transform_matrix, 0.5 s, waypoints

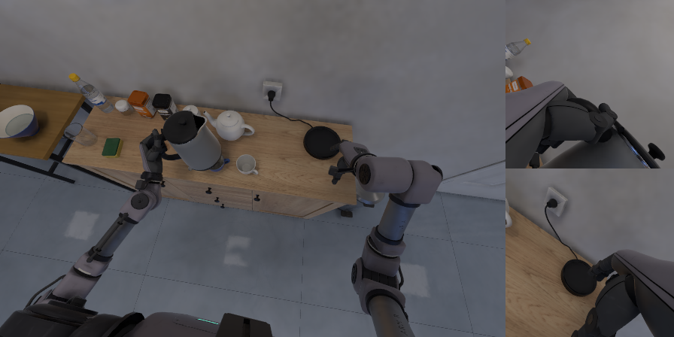R 494 -209 254, 0 0 -100, 100 0 0, 96, tips 15 -12 123, 26 105 124, 5 106 125, -16 106 122, -40 102 103. L 479 353 285, 82 -53 21, -52 -85 -13, 0, tips 53 -57 102, 21 -40 67, 5 -40 64, -11 -37 59, -27 -35 55. Base. Camera 215 11 801, 36 7 -93, 20 -98 0
right matrix: 0.000 1.000 -0.001 0.494 1.000 0.000 0.000 -0.209 0.000 -0.001 -1.000 0.254; gripper: 0.096; thumb: 0.015 -0.012 0.123; index: 0.026 0.105 0.124; middle: 0.005 0.106 0.125; ring: -0.016 0.106 0.122; little: -0.040 0.102 0.103
left matrix: -0.244 -0.517 0.821 0.479 0.001 -0.846 -0.533 0.353 0.970 -0.130 0.207 0.285; gripper: 0.000; thumb: 0.053 -0.057 0.102; index: 0.021 -0.040 0.067; middle: 0.005 -0.040 0.064; ring: -0.011 -0.037 0.059; little: -0.027 -0.035 0.055
base: 0.000 0.000 0.000

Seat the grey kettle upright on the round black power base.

right matrix: 0.000 1.000 0.000 0.495 1.000 0.000 0.000 -0.209 0.000 0.000 -1.000 0.255
left matrix: -0.250 -0.516 0.820 0.481 0.026 -0.850 -0.527 0.353 0.968 -0.111 0.226 0.289; thumb: 0.030 -0.080 0.084; index: 0.022 -0.045 0.052; middle: 0.005 -0.048 0.062; ring: -0.012 -0.044 0.058; little: -0.028 -0.041 0.048
base: 0.027 -0.149 -0.052
